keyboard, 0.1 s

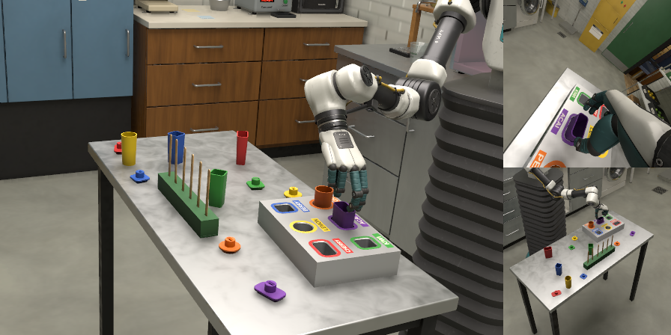R 231 533 1238, 2 100 0, 36 -1 -93, 55, tips 15 12 124, 24 82 125, 6 82 125, -10 40 66, -21 39 59. Base. Camera 641, 3 36 93, 100 -7 0

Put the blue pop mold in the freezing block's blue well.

> r3 thumb 0 -3 0 index 0 2 1 middle 0 2 0
